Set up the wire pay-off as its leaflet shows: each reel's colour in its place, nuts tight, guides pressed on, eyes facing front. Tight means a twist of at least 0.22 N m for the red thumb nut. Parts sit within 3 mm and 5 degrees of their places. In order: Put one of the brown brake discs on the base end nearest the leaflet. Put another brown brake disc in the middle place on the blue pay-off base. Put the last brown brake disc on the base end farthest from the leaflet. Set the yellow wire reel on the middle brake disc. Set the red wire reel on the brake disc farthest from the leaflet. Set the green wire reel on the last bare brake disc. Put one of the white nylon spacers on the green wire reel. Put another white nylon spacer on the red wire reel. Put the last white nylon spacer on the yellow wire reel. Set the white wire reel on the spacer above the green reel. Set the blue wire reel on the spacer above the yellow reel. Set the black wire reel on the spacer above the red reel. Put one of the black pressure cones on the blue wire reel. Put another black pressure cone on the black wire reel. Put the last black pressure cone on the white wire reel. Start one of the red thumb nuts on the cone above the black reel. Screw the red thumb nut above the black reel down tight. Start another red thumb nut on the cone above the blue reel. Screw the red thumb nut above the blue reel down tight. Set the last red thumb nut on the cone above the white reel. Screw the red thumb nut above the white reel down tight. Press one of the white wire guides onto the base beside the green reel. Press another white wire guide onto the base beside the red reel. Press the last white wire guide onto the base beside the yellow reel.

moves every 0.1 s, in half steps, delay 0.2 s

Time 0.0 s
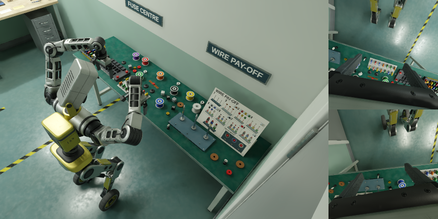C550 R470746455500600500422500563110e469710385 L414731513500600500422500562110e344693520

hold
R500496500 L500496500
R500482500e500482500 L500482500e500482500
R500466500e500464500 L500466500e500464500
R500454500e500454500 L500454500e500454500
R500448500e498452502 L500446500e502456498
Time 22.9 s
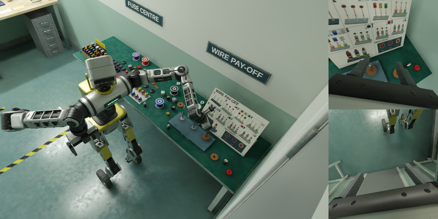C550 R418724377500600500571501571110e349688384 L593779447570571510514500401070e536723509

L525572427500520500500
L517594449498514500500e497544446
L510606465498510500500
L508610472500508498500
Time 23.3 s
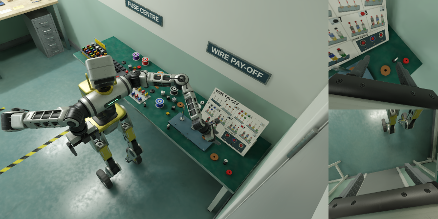C550 R418724377500600500571500571110e349688384 L598792430570571500499500400070e535730495

L508612474500508498500
L507606476500508500500
L505586480498506500500
L503562486498504500500
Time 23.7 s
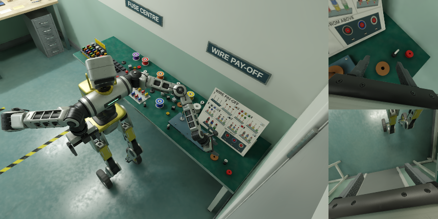C550 R418724377500600500571500571110e349688384 L599817424570571495493500400070e532744485

L502532494
L500510498
hold
hold
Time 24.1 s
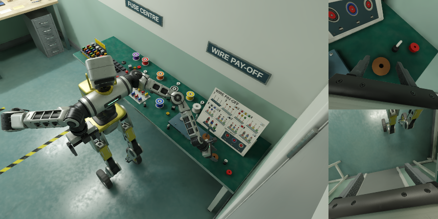C550 R418724377500600500571500571110e349688384 L600823423570571494492500400070e530750481

L500512502
L500522504502502500500
L498526502
L500520500
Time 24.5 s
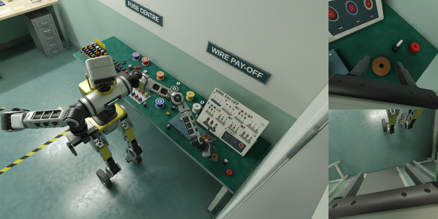C550 R418724377500600500571500571110e349688384 L600825423570571494491500400070e529751481

L500514500
hold
hold
L500500500500500500460
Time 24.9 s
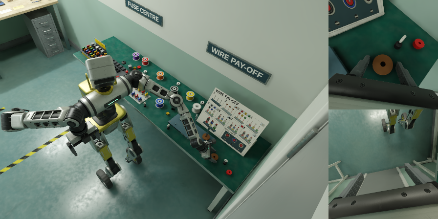C550 R418724377500600500571500571110e349688384 L600828423570571494491500400070e528754480

L500500500500500500460
L500500500500500500460
L500500500500500500490
L500500500500500500490
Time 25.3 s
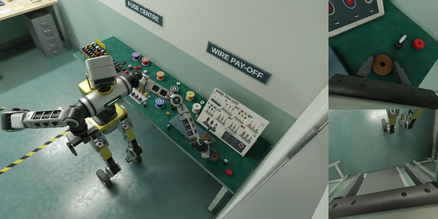C550 R418724377500600500571500571110e349688384 L600828423570571494491500400051e528754480

L500500500500500500490
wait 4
L498472502
L496442504
L493414514498498500500e528432540
L489402521
L486394529500496500500
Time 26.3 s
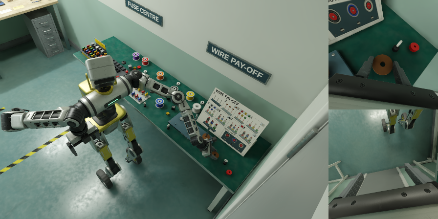C550 R418724377500600500571500571110e349688384 L598815425571571493491500400051e532745485

L482394533
L477400541500496500500
L473406550500494500500
L466418564500492500500
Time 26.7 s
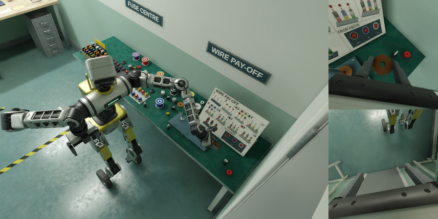C550 R418724377500600500571500571110e349688384 L594793433571570495494499400051e536731498

L459432576502492500500e495460582
L452452587502492500500e491472588
L448468593500492500500e486486591
L448484597500490500500
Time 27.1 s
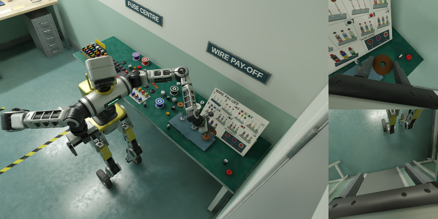C550 R418724377500600500571500571110e349688385 L586780447571570498498500400051e535723516

L448496599502490502500
L446504599502490502500
L448508595500490500500
L457510577500492500500
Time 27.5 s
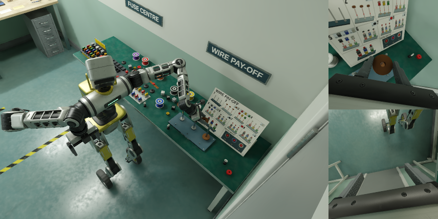C550 R418724377500600500571500571110e349688384 L574779470571571503505500400051e531726536

L470510556502494500500
L484506529502496500500
L495504510
hold
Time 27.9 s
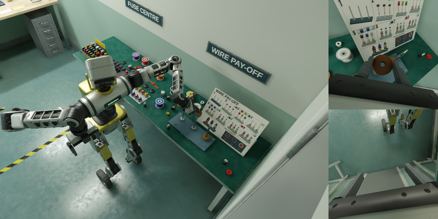C550 R418724377500600500571500571110e349688385 L568780480571570506509500400051e526730548

hold
L502516500
L504532500
L504542500
L502546500
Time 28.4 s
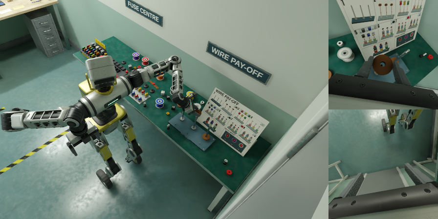C550 R418724377500600500571500571110e349688385 L569782480571570507509500400051e526731547

L500562500
L498580500
L502592500
L500592500
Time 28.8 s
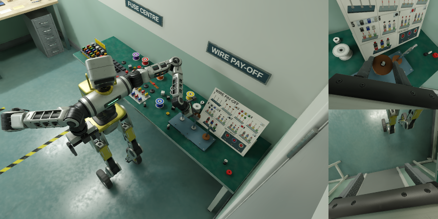C550 R418724377500600500571500571110e349688385 L569797480571570507509500400051e528733544

L500592500
L500588500500500502500
L500568500
L500546500500500500515
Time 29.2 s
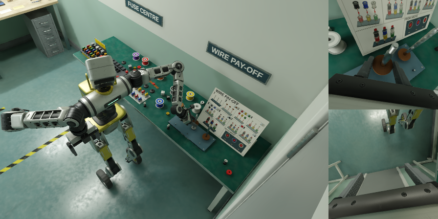C550 R418724377500600500571500571110e349688385 L569814480571570507509500400051e531738537

L500522500
hold
L500498500
hold
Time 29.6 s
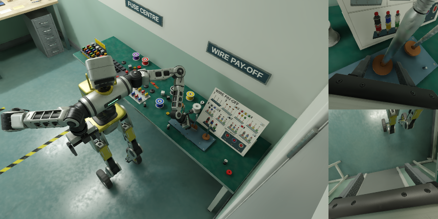C550 R418724377500600500571500571110e349688385 L569823480571570507509500400066e532740534

hold
hold
L496474500
L492446500498500500504
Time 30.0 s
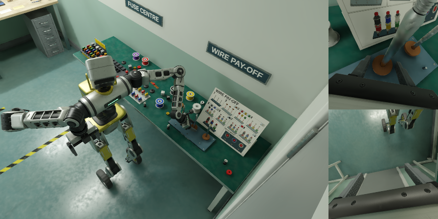C550 R418724377500600500571500571110e349688385 L569822480571570507509500400066e532740534

L494420500
L496406500
L498396502
L498396508
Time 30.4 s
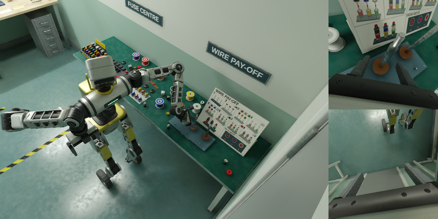C550 R418724377500600500571500571110e349688385 L568807480571571506509499400070e529736542

L495402522502504502500
L488410537502508502500
L480428561500510502500
L473450578500512502500
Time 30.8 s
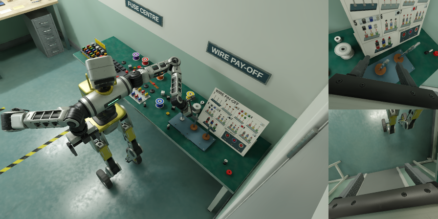C550 R418724377500600500571500571110e349688384 L566785484570571504506500400070e522735553

L468474588500514502500e390550593
L468492592500516502500
L466512594500516504500
L466526594502516504500
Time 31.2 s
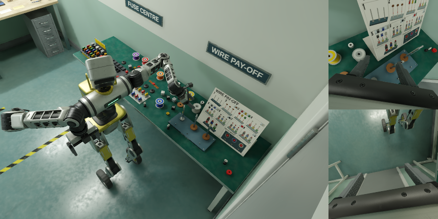C550 R418724377500600500571500571110e349688384 L560778502569573496496499400070e499744573

L469542586502516502500e360524535
L473558578502514502500e372514522
L476574569502510502500
L480586557500508502500e431472508
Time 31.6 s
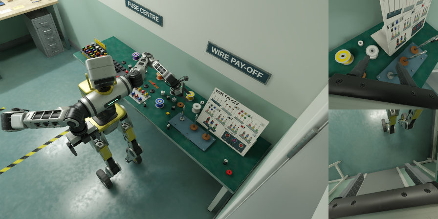C550 R418724377500600500571500571110e349688384 L553789523566574489483500401070e470750582

L483592547500508502500e466456506
L485594541500508502500e482476503
L486594537500506502500e484508499
L486590533500506502500e490522495
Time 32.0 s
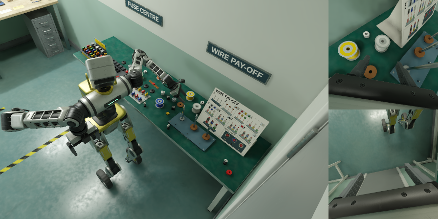C550 R418724377500600500571500571110e349688384 L549809533564575485478499403070e460744583

L488572527e496518496
L493552520500504500500
L495528510
L498508504
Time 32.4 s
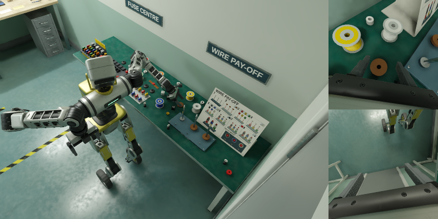C550 R418724377500600500571500571110e349688385 L547822538563575483475499403070e458748582

hold
hold
hold
hold
hold
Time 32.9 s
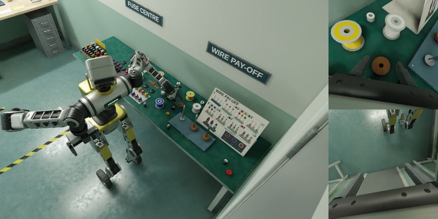C550 R418724377500600500571500571110e349688385 L547823538563575483474499403070e458748582

L502500498
hold
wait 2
L498510504502500500500
L498520504
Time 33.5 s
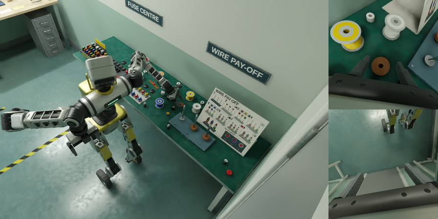C550 R418724377500600500571500571110e349688385 L547823538563575483474499403070e458749582

L498524504
L500522502
L500514500
hold
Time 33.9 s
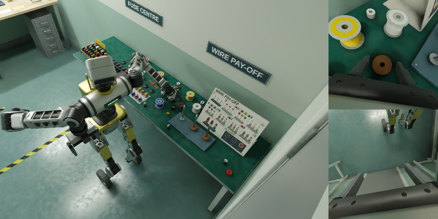C550 R418724377500600500571500571110e349688385 L547828539563576483474500403070e458752581

hold
L500498500500500500460
L500498500500500500460
L500500500500500500460
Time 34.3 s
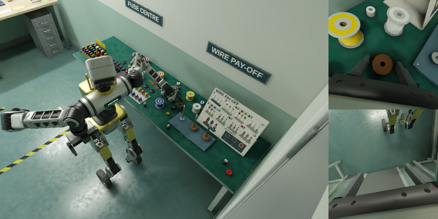C550 R418724377500600500571500571110e349688385 L547828539563576483474500403060e458752581

L500500500500500500490
L500500500500500500490
L500500500500500500490
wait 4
L500474500
L500446498
L500420494500498500500
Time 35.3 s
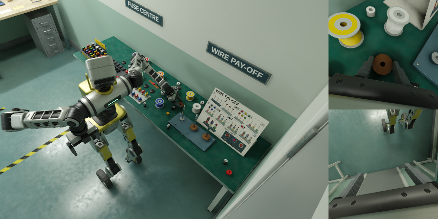C550 R418724377500600500571500571110e349688385 L547826539563576483474500403051e458751582

L500404492500496500500
L501398490500494500500
L501398488500494500500
L501398488500494500500
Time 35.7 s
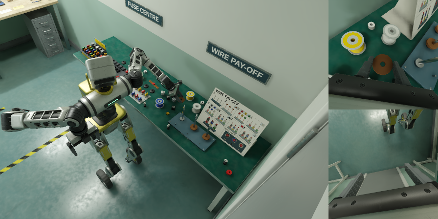C550 R418724377500600500571500571110e349688385 L547807537563576485477500403051e456739583

L501396490500494500500
L503396490500494498500
L503398488500494498500
L503398488500494500500
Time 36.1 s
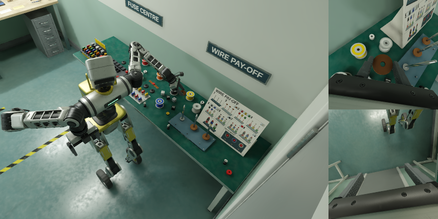C550 R418724377500600500571501571110e349688385 L547785535564576488481500402051e454727583

L503396488500494500500e502474496
L501398482500492498500e514490499
L502402474500488498500
L505418458500478500500
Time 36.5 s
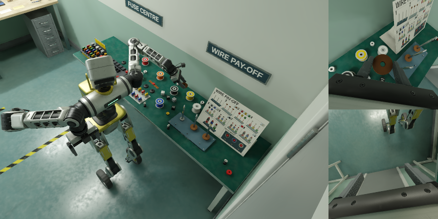C550 R418724377500600500571501571110e349688385 L547763532565576492487501401051e455721582

L505438444500470500500
L506466434500466498500
L506492432500466498500
L504520432498464498500
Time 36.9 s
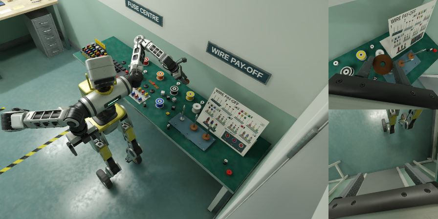C550 R418724377500600499571501571110e349688385 L548749519565576507510501400051e473713579

L504542434498464498500
L503566444498470498500
L503586456498476500500
L500596468500482500500
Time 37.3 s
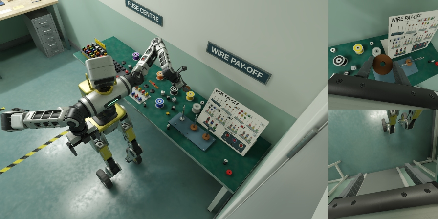C550 R418724377500600500571500571110e349688385 L548757507563575521531500405051e503715568

L499594476500486500500
L499578482500490500500
L499554486500494500500
L499528492
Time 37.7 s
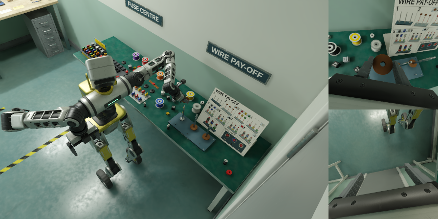C550 R418724377500600500571500571110e349688385 L548778501560575528542500409051e517734559

L500508498
hold
hold
L500516500
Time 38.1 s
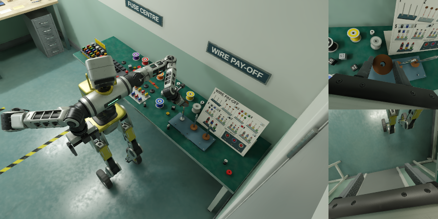C550 R418724377500600500571500571110e349688385 L548780501560575528542500409051e519737558

L500532500
L500542500
L500546500
L498562500
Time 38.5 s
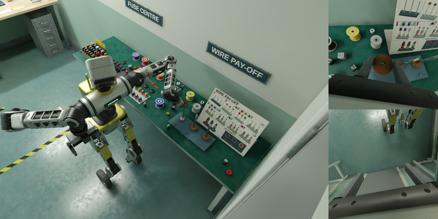C550 R418724377500600500571500571110e349688385 L548787501560575528542500409051e519739557

L500578500
L500590498
L500594500e501542490
L500592500498500500500
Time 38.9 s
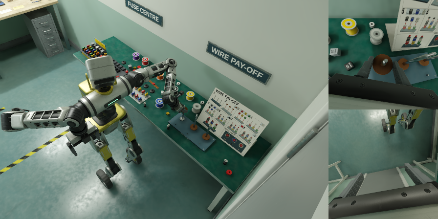C550 R418724377500600500571500571110e349688385 L548802501560575528542500409051e519746556

L500584498
L498568500
L498546500500500500515
L500522500
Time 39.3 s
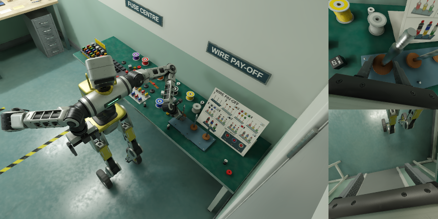C550 R418724377500600500571500571110e349688384 L548820501560575528542500409051e518755554

hold
hold
hold
hold
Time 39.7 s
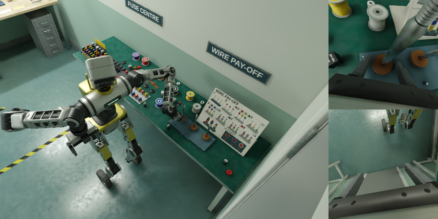C550 R418724377500600500571500571110e349688384 L548823501560575528542500409066e518757553

hold
L496470498
L492440496500500502518
L494414498
L500398500
L502390504
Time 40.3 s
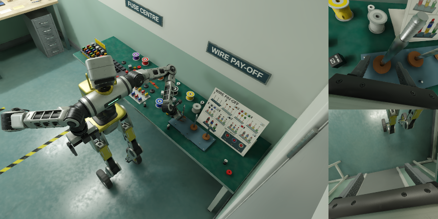C550 R418724377500600500571500571110e349688384 L547814500559576528542500409084e519751555

L503390510
L510400529
L519418549500500502500e453372539
L525458574500500504500
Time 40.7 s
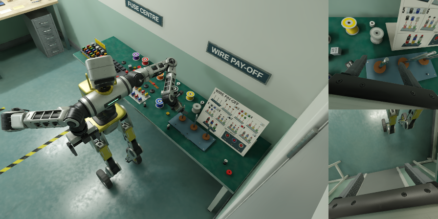C550 R418724377500600500571500571110e349688384 L548791502559576527542500409084e517734559

L530500592498498504500
L532532598498498504500
L532548594498500504500
L530558590498500504500
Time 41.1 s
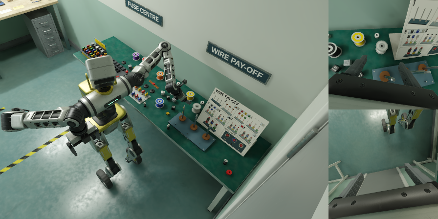C550 R418724377500600500571500571110e349688384 L553785519557577527543500410084e502708566

L529560588498500504500
L529560586498500504500
L529562586498500506500
L529562586
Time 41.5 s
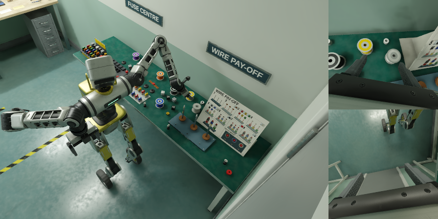C550 R418724377500600500571500571110e349688384 L561799540554580526543500410084e498705566

L529558584498502504500
L524546568
L515532547500500502500
L508516525
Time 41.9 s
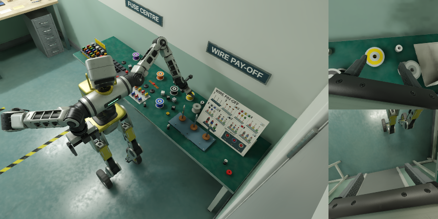C550 R418724377500600500571500571110e349688384 L567811558552582524542500409084e501709567

hold
L500500500
hold
L500502498
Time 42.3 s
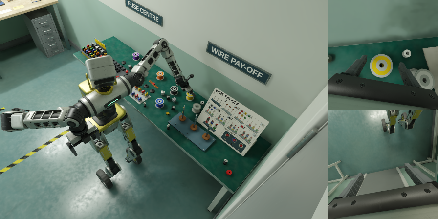C550 R418724377500600500571500571110e349688384 L568813561552582525542500409084e501710567

L500518498
L500534500
L500538500
L498534500
L498520500
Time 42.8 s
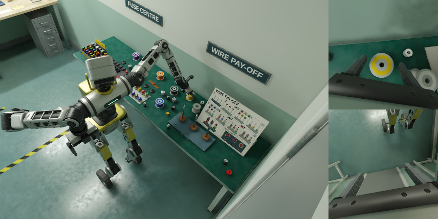C550 R418724377500600500571500571110e349688384 L568819561552582525542500409084e504714567

L500508500
hold
L500500500498500500492
hold
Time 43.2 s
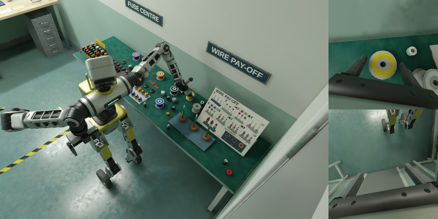C550 R418724377500600500571500571110e349688384 L568821561552582525543500409084e505717567

L500498500500500500492
hold
L500500500500500500492
hold
